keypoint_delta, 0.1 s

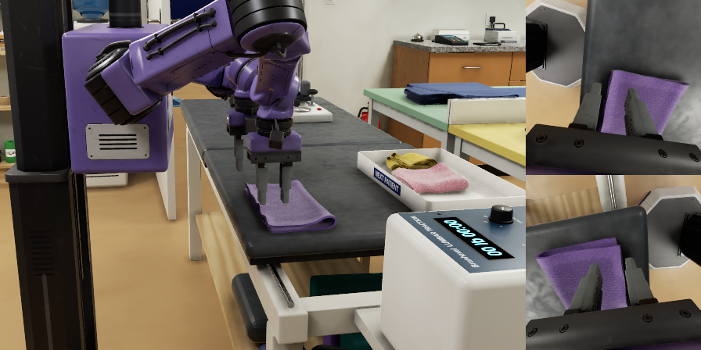R 24 374 1145, 1 100 0, -98 1 -21, 34. L -27 372 1372, 0 100 0, 98 0 21, 34. Base. Camera 439, 0 28 96, 100 -1 0

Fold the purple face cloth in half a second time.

R501497495501500494498500516 L518467481497501488495499511 B500500500
